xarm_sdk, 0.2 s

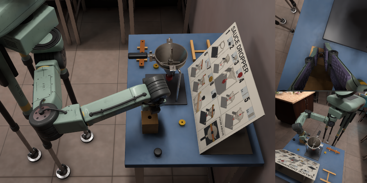R 665 5 911, -23 25 -94, 73 69 0, 13. Base. Camera 934 -579 1859, -29 54 -79, 90 44 -3
arm.set_servo_cartesian([665.2, 5.3, 911.4, -179.9, -19.8, 133.2])
arm.set_gripper_position(90)
base.move(0.0, 0.0, 0.0)

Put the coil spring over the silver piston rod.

arm.set_servo_cartesian([665.2, 5.3, 911.7, -179.9, -19.7, 133.2])
arm.set_gripper_position(66)
base.move(-0.1, 0.1, 0.0)
